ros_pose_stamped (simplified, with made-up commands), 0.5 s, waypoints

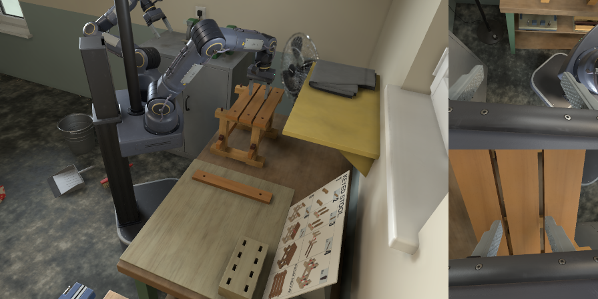R 481 -219 286, -1 0 -100, -74 67 1, 60. L 190 382 376, 43 -44 -79, -71 -70 0, 110. Base. Camera -101 -1291 928, 30 72 -62, 94 -34 5
right_pose: {position: {x: 0.4810, y: -0.2190, z: 0.2862}, orientation: {x: 0.408, y: -0.913, z: -0.001, w: 0.005}}
right_gripper: {position: 0.0596}
left_pose: {position: {x: 0.1903, y: 0.3824, z: 0.3756}, orientation: {x: 0.873, y: -0.363, z: 0.300, w: 0.125}}
left_gripper: {position: 0.1097}
base: {forward: 0.0000, left: 0.0000, turn_left: 0.000}

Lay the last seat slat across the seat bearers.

right_pose: {position: {x: 0.3959, y: -0.3447, z: 0.2883}, orientation: {x: 0.652, y: -0.758, z: -0.001, w: 0.000}}
right_gripper: {position: 0.0636}
left_pose: {position: {x: 0.1900, y: 0.3821, z: 0.3758}, orientation: {x: 0.873, y: -0.364, z: 0.300, w: 0.125}}
